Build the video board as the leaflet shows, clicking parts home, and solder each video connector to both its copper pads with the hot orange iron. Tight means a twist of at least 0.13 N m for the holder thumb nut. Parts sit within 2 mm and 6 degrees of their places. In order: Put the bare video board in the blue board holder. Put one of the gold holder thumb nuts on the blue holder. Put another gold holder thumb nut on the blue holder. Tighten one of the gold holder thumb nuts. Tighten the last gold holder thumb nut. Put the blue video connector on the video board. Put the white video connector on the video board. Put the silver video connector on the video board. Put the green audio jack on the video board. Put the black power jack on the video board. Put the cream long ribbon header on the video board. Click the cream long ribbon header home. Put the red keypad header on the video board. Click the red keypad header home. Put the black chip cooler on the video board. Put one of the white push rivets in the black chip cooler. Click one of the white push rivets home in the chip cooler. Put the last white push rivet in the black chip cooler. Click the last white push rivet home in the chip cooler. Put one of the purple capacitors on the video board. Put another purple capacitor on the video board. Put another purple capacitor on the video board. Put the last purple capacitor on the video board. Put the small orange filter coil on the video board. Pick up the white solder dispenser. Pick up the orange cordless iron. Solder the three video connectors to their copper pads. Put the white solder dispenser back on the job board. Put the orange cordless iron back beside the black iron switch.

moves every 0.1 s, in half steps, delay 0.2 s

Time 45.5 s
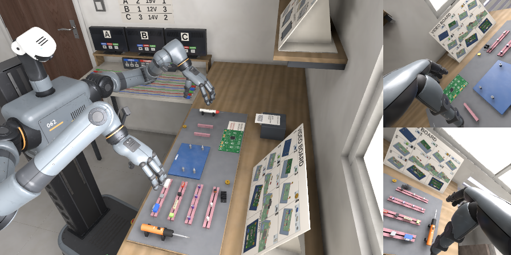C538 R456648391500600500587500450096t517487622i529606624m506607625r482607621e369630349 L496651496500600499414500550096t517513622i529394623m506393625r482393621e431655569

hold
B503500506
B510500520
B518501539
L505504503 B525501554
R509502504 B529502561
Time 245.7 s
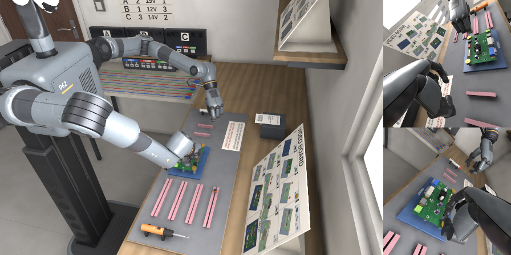C538 R486693447500600500535500593000t517535608i525555609m506544568r487541560e435583376 L513684507499600499467500594017t517477608i526431609m506456575r487460566e433617574

R482524538t502511495i499489493m500501498r500501499
R493524518
R497514505502500500500t503512494i499488492r500501499
hold
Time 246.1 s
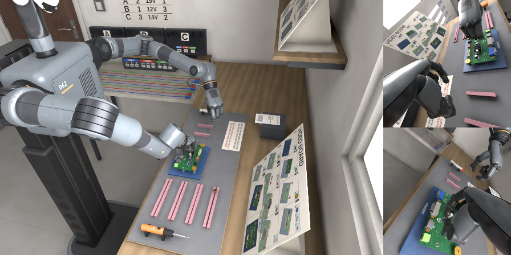C538 R480696459500600499541500591000t516535608i525554610m506544566r487542559e437588379 L513684507499600499467500594017t517477608i526431609m506456575r487460566e433617574

Rt503513493i499487491m500500499r500500498
R500498500
R500500500
R500504500498496498500
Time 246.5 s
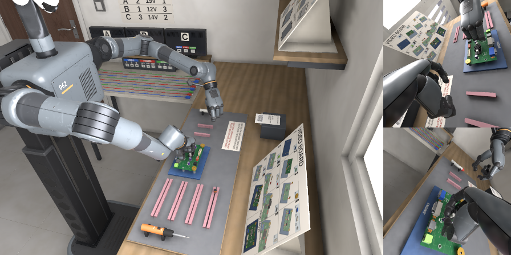C538 R480697459500600500541500591000t516535608i525554610m506545565r486542557e437591379 L513684507499600499467500594017t517477608i526431609m506456575r487460566e433617574

R500508500496494499500
R498508500
R498506500
R500506498
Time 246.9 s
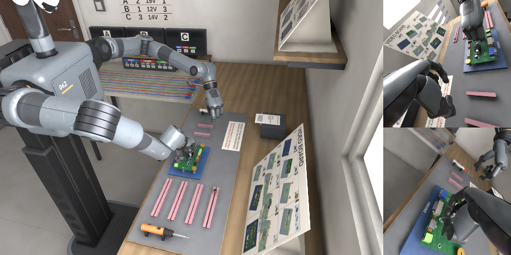C538 R480698459501600498538501592000t516535608i525554610m506545565r486542557e438591380 L513684507499600499467500594017t517477608i526431609m506456575r487460566e433617574

R500506498
R500508498
R500508498
hold
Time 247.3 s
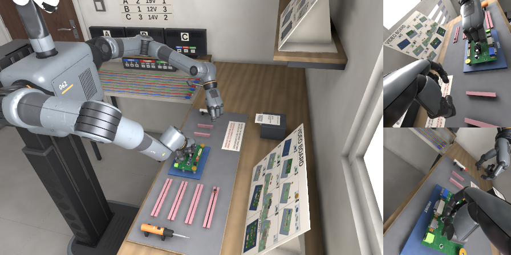C538 R480699459501600498538501592000t516535608i525554610m506545565r486542557e438592380 L513684507499600499467500594017t517477608i526431609m506456575r487460566e433617574

hold
hold
R500510498500508500500
R500514498500516500500
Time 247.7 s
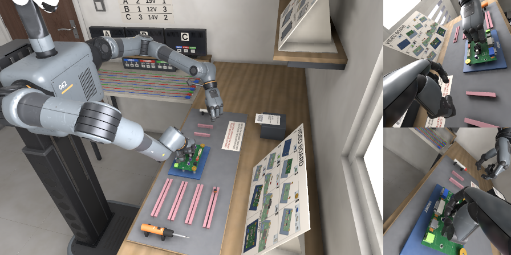C538 R480700459501600499538501592000t516535608i525554609m506545565r486542557e438592380 L512684507499600499467500594017t517477608i526431609m506456575r487460566e433617574

R500518498
R498522498498504500500
R500522498
hold
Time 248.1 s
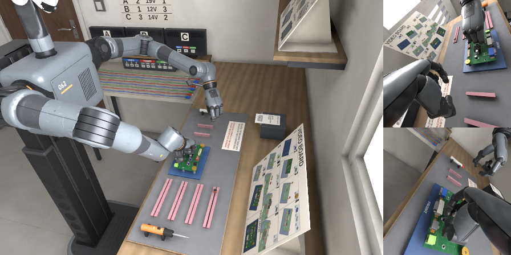C538 R480700459501600499545501589000t516534607i525554609m506545565r486542557e437595378 L512684507499600499467500594017t517477608i526431609m506456575r487460566e433617574

R497514496
R497506496i499488494m500500499r500501500 L502502502
R500500498
R498494498
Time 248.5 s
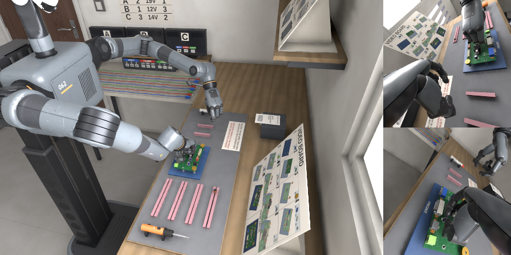C538 R480700459501600498545501589000t516534607i525554608m506545564r486542557e437595379 L512684507499600499467500594017t517477608i526431609m506456575r487460566e433617574

R497494496 L500498498
hold
R500496498i499487490
hold
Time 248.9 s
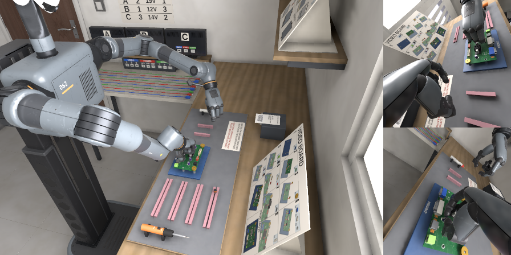C538 R480700459501600498545501589000t516535608i525554610m506545564r486543557e437593378 L513684507499600499467500594017t517477608i526431609m506456575r487460566e433617575

Rt502510495i499490493
Rt501503499i500496498 L500500498
Rt500499500i500501500
Rt500498500
Rt500497500i500502500
Rt500497500i500503500
Rt500495500i500507500m500500502r500499501
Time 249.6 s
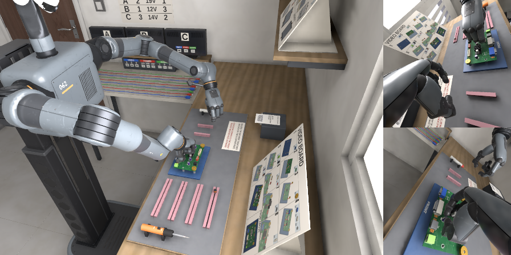C538 R480699459501600498545501589000t516535608i525555610m506545564r486543557e437593378 L513684507499600499467500594017t517477608i526431609m506456575r487460566e433617574

R500500502t501495500i501507499m500499506r500499505 L498500502
Rt501498500m500500506
Rm500500506r500499505
R500498498m500500505r500499505
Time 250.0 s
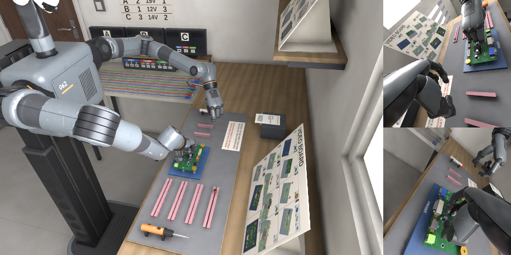C538 R480699459501600498545501589007t516530608i525562610m506544566r487542558e437593378 L513684507499600499467500594017t517477608i526431609m506456575r487460566e433617574

R501488496m500500504r500499504
R508478488m500500503r500499503
R528482462502502502500i500499500
R546490437t501499500i500501500
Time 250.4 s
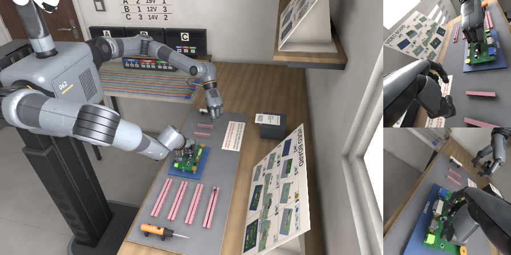C538 R480698459501600498545501589008t517529608i525564609m506544573r487541565e437592378 L512684507499600499467500594017t517477608i526431609m506456575r487460566e433617575

R557496421
R560500414500502500500i500501500 L502500498
R560500414
R560500416502502500500
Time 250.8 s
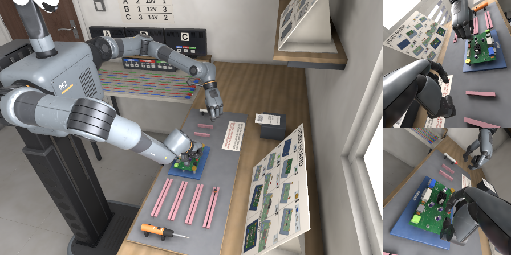C538 R487696450500600499546501589008t517529608i525564609m506544575r487540566e436587377 L512684507499600499467500594017t517477608i526431609m506456575r487460566e433617575

R560500418502502500500
R557502421
R549510432500502500500e505530503
R538522449e501546494
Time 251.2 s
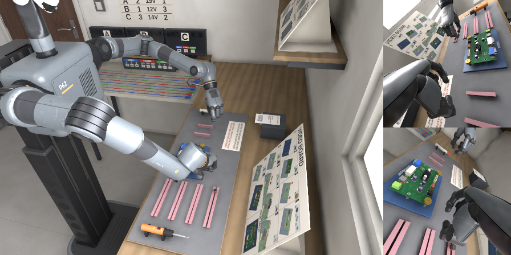C538 R502696429501600500547500588009t518529608i526564609m506544575r487540566e436587376 L513684507499600499467500594017t517477608i526431609m506456575r487460566e433617574

R523530467500502500500e497550494
R509530484e497540496
R501520496e497528494
R500506500e500510498
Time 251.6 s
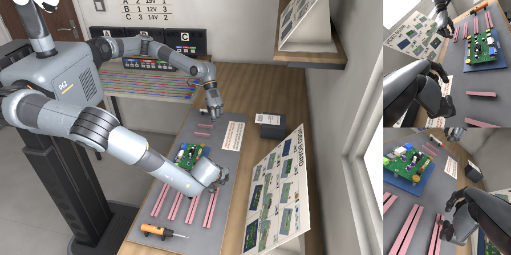C538 R511700417500600500548500588009t518529608i526564609m506544575r487540566e436595376 L513684507499600499467500594017t517477608i526431609m506456575r487460566e433617574

hold
hold
hold
hold
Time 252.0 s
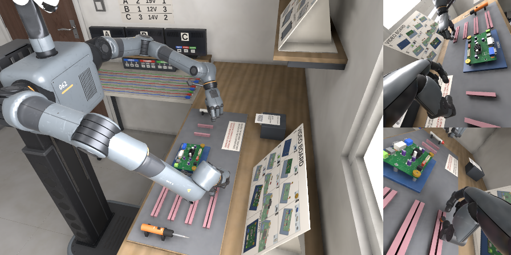C538 R511702417500600500548499588009t518529608i526564609m506544575r487540566e436599376 L513684507499600499467500594017t517477608i526431609m506456575r487460566e433617574

R500506500
R500512502
R500516502e495522497
R500514500e495522495
hold
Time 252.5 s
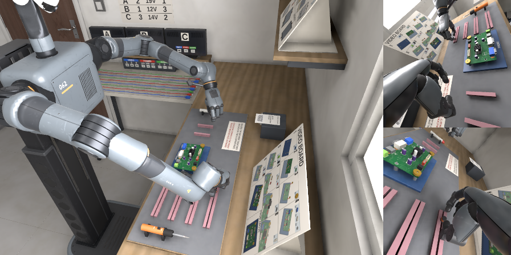C538 R511703417500600500548499588009t518529608i526564609m506544575r487540566e436600376 L513684507499600499467500594017t517477608i526431609m506456575r487460566e433617574

hold
hold
Rt500505500i500494500
hold
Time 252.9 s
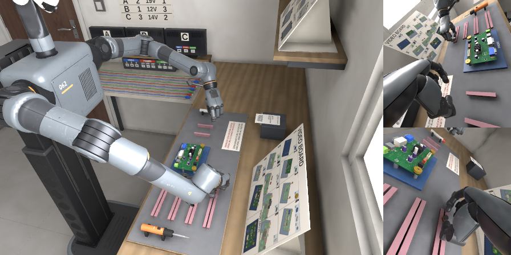C538 R511705417500600500548499588009t518529608i526564609m506544575r487540566e436603376 L513684507499600499467500594017t517477608i526431609m506456575r487460566e433617574

Ri500494500
Ri500494500
Rt500501500i500494500
Rt500498499i500499499
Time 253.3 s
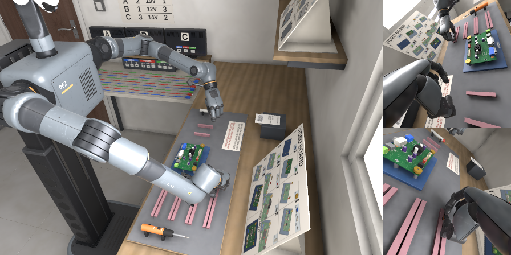C538 R511705417500600500548499588002t518533608i525559609m506544575r487540566e436603376 L513684507499600499467500594017t517477608i526431609m506456575r487460566e433617574

Rt500503498i500497497m500500499r500500499
R500502500m500500498r500500498
R500494500i499496498m500500497
R500482500t501504499m500500497r500500498e496490491
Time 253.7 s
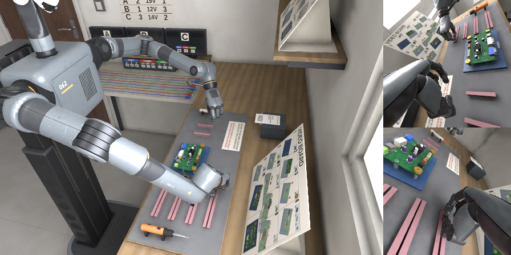C538 R511705417500600500548499588000t517533607i525555608m506544574r487540566e436602376 L513684507499600499467500594017t517477608i526431609m506456575r487460566e433617574

R497460507m500500497r500500497e495472485
R490438522m500500497e495446485 Le500500500
R480438548i500496498m500500497r500501498
R465468577500502500500
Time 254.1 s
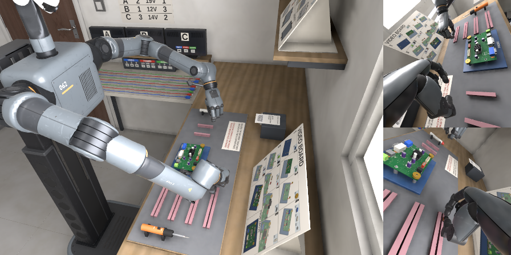C538 R511701418500600500548500588000t517533607i525555609m506544571r487540563e435600374 L513684507499600499467500594017t517477608i526431609m506456575r487460566e433617575

R456490597500504500500
R456498605m500500501
R456498603500502502500
R455500600500504502500r500500501
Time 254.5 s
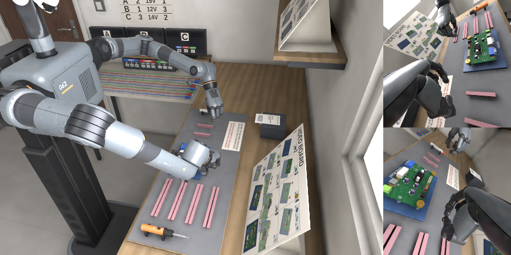C538 R503693435501600500550499587000t517533608i525555609m506544568r487541561e435590374 L513684507499600499467500594017t517477608i526431609m506456575r487460566e433617574

R455498602m500500501
R455498602500502500500
R456502597500502498500
R461508586500504500500m500500499r500500499
